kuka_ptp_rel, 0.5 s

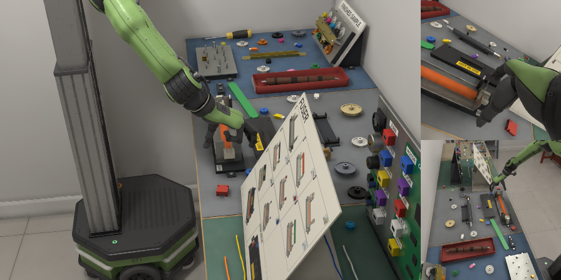R joints -53 88 65 28 96, 332 -625 77, 1 12 -99, 100 -8 0, 96, tips 15 -12 123, 23 105 124, 6 104 125, -10 40 66. Torso joints 805. Base. Camera 176 -1815 843, 8 84 -53, 99 -13 -6

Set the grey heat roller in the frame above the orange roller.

PTP_REL {A1 -0.65, A2 5.84, A3 -11.20, A4 23.06, A5 6.49}
GRIP(71.1)
SET_thumb({thumb_x 0.1, thumb_y 17.0, thumb_z 1.2})
SET_index({index_x 0.5, index_y -17.7, index_z 0.8})
SET_middle({middle_x -0.1, middle_y -18.1, middle_z 0.1})
SET_torso({t1 2.4})
